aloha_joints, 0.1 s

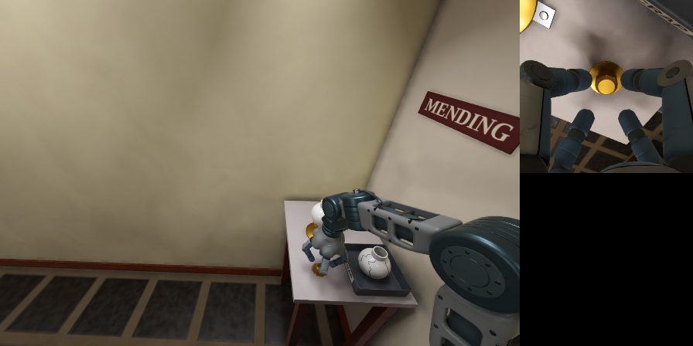R joints 75 -98 13 113 0 55 -143, 421 -27 63, 0 0 -100, -97 25 0, 48, tips 0 -34 157, 34 0 157, 0 33 157, -33 0 158. Torso joints 503. Base. Camera 28 168 694, 83 5 -56, 6 -100 0
[1.318, -1.712, 0.225, 1.967, -0.001, 0.953, -2.492, 0.30, 0.000, -0.034, 0.157, 0.034, 0.000, 0.157, 0.000, 0.033, 0.157, -0.033, 0.000, 0.158, 0.503, 0.000, 0.000, 0.000]

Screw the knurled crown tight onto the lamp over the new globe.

[1.316, -1.710, 0.248, 1.979, -0.002, 0.919, -2.493, 0.30, 0.000, -0.034, 0.157, 0.034, 0.000, 0.157, 0.000, 0.034, 0.157, -0.034, 0.000, 0.157, 0.503, 0.000, 0.000, 0.000]
